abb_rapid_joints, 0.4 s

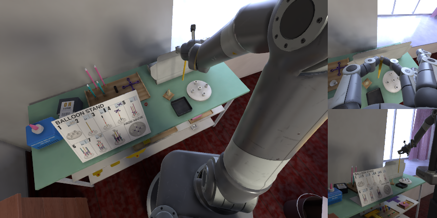R joints 3 13 17 132 24 -27 77, 667 124 397, 84 13 -53, 18 -98 5, 3, tips 0 -18 175, 30 99 175, 0 9 177, -30 99 175. Torso joints 866. Camera 5 165 938, 48 6 -87, 12 -99 0
MoveAbsJ [2.9,13.2,17.3,131.5,23.7,-26.6,77.1], vmax, fine, tool0;
g_MoveTo 2.7;
Set_thumb [0.0,-17.5,174.6];
Set_index [30.3,98.6,175.4];
Set_middle [0.0,8.5,177.1];
Set_ring [-30.3,98.6,175.4];
Set_torso [866.4];

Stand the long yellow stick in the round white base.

MoveAbsJ [16.2,18.9,18.9,131.8,6.2,-31.4,88.4], vmax, fine, tool0;
g_MoveTo 0.0;
Set_thumb [0.0,7.5,162.4];
Set_index [30.3,98.5,175.4];
Set_middle [0.0,-29.5,153.1];
Set_ring [-30.3,98.5,175.4];
